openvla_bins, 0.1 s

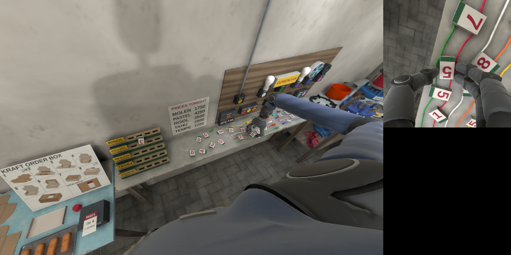R 527 52 1095, 0 65 76, -59 -61 53, 36, tips 0 -30 176, 15 28 178, -15 28 178. Base. Head -21 49. Camera 885, -1 -66 -75

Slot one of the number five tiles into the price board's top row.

128 128 128 128 128 128 39 128 132 127 128 125 127 128 125 127 128 128 128 128 128
